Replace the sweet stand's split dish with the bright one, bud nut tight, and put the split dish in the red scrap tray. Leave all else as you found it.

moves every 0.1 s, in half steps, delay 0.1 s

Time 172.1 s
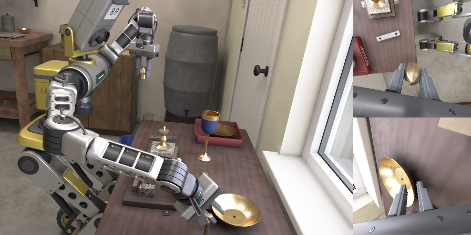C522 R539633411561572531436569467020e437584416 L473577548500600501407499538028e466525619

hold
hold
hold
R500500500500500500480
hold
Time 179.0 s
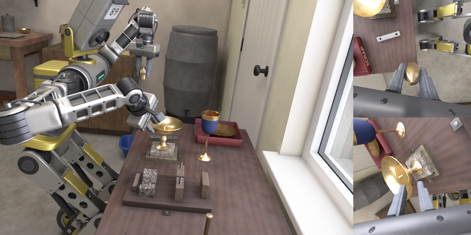C522 R488602480532573561467569435022e411577412 L473577547500600501407500538028e466525619

R461490425 L525514451500490500500
R461494425 L534518433500486500500
R464494433 L541522421497484499500
R472496449e465506509 L544526416497484499500
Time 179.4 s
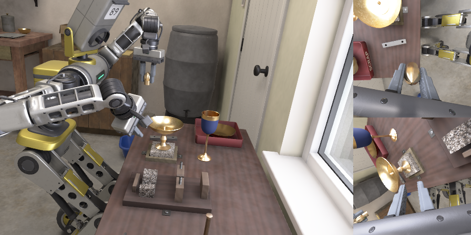C522 R479600463532573561467569436022e393577415 L481581533500600501404500528028e471526605

R482498466e482510505 L544526416499482498500
R491498480e493504505 L545526413499482498500
L545524413499482498500
L546528415500482500500
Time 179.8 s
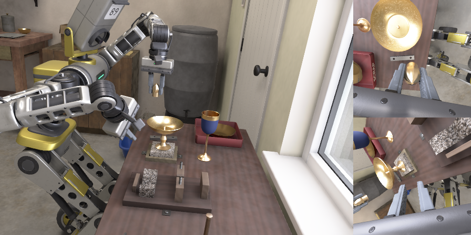C522 R477599458532573561467569435022e390578416 L489586517500600500401500517028e474528590

L544530416497482499500e501538407
L536542432497486499500e500538425
L523556455499492498500
L511560478
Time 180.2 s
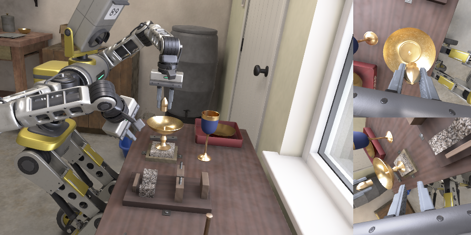C522 R477600458532573561467569435022e390578416 L497594501499600500400499505028e474537571

L504550492
L502534499
L501524502
L498516501
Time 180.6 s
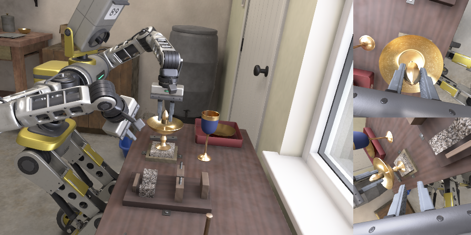C522 R477599458532573561467569435022e390578416 L498605499500600500400500505028e477542568

hold
L500500500
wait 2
L501500502
L504502502
L504504502
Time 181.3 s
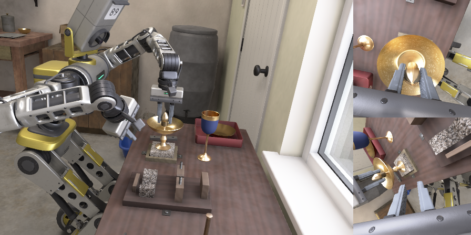C522 R477599458532573561467569435022e390578416 L498606499500600500400500505028e477543568

L501504502
L500506500
L500506500
L500508500
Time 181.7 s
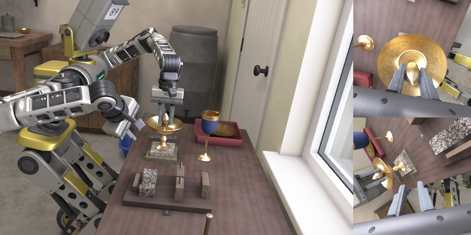C522 R477599458532573561467569435022e390578416 L499607500500600500400500505028e478543568

L498508501
L500506500
hold
hold
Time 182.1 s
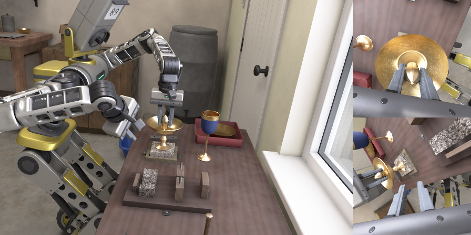C522 R477599458532573561467569435022e390578416 L499608500500600500400500505028e478544568

hold
L500504500
L500510500500508500500
L500508500500546500500e506508501
L500504500500586500500e509512503
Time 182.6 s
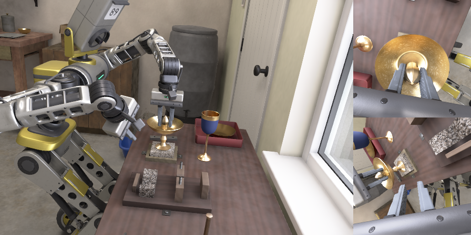C522 R477599458532573561467569435022e390578416 L499610500500600500401500511028e479545568

L500502500500606500500
L500502500500610500500
L500502500500610500500e511518505
L500502500500610500500
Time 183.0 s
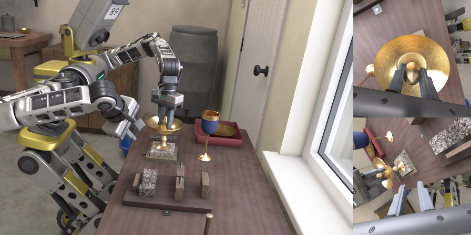C522 R477600458532573561467569435022e390578416 L499610500500600500438500578028e481549570

L500502500500610500500
R500500500 L500502500500610500500e509516503
L500502500500610500500
L500502500500612500500e507514503
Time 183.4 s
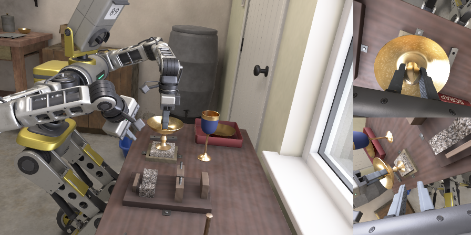C522 R477599458532573561467569435022e390578416 L499610500500600500515500599028e483553570

L500502500500612500500
L500502500500610500500
L500502500500610500500e506514501
L500504500500610500500
